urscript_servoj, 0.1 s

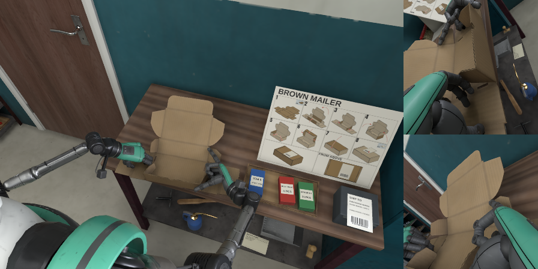R joints 22 27 -15 48 123 -69 -32, 487 -199 826, -16 97 -21, 99 17 3, 96, tips 15 -25 118, 20 38 69, 3 156 100, -10 40 66, -21 39 60. L joints 20 24 -40 96 40 -55 -33, 455 34 797, 18 5 -98, -41 91 -3, 44, tips 14 -18 124, 22 -87 125, 6 -67 123, -10 -40 62, -21 -39 56. Torso joints 324. Base. Camera -8 -388 1737, 58 21 -79, 33 -95 -1
servoj([0.3761, 0.4735, -0.2542, 0.8395, 2.1520, -1.2036, -0.5505]) # right
rq_move(0) # right
set_thumb([0.015, -0.025, 0.118]) # right
set_index([0.020, 0.038, 0.069]) # right
set_middle([0.003, 0.156, 0.100]) # right
set_ring([-0.010, 0.040, 0.066]) # right
set_little([-0.021, 0.039, 0.060]) # right
servoj([0.3554, 0.4168, -0.7009, 1.6712, 0.6988, -0.9638, -0.5734]) # left
rq_move(138) # left
set_thumb([0.014, -0.018, 0.124]) # left
set_index([0.022, -0.087, 0.125]) # left
set_middle([0.006, -0.067, 0.123]) # left
set_ring([-0.010, -0.040, 0.062]) # left
set_little([-0.021, -0.039, 0.056]) # left
set_torso([0.324])
set_base([0.000, 0.000, 0.0000])

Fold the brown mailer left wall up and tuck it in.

servoj([0.4126, 0.4529, -0.2626, 0.7656, 2.1430, -1.2224, -0.5837]) # right
set_thumb([0.014, -0.029, 0.116]) # right
set_middle([0.004, 0.150, 0.107]) # right
servoj([0.3646, 0.4009, -0.7153, 1.6250, 0.6863, -0.9621, -0.5813]) # left
rq_move(171) # left
set_thumb([0.015, -0.023, 0.123]) # left
set_index([0.023, -0.085, 0.125]) # left
set_middle([0.006, -0.073, 0.125]) # left
set_ring([-0.010, -0.040, 0.060]) # left
set_little([-0.021, -0.039, 0.054]) # left
set_torso([0.323])
set_base([0.000, 0.000, 0.0002])
